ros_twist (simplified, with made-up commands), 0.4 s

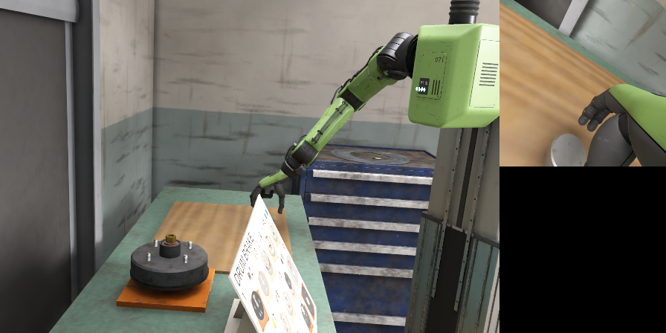R 273 -480 892, 0 0 -100, 80 -61 0, 67, tips 15 6 125, 23 88 126, 6 88 126, -10 41 66. Base. Camera 1046 830 1380, -46 -86 -22, -89 45 6

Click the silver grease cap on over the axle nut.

twist: {linear: {x: -0.003, y: 0.007, z: -0.039}, angular: {x: 0.01, y: -0.02, z: 0.14}}
gripper: {position: 0.066}
thumb: {thumb_x: 0.000, thumb_y: 0.000, thumb_z: 0.000}
index: {index_x: 0.000, index_y: 0.000, index_z: 0.000}
middle: {middle_x: 0.000, middle_y: 0.000, middle_z: 0.000}
ring: {ring_x: 0.000, ring_y: 0.000, ring_z: 0.000}
cmd_vel: {linear: {x: 0.000, y: 0.000}, angular: {z: 0.000}}
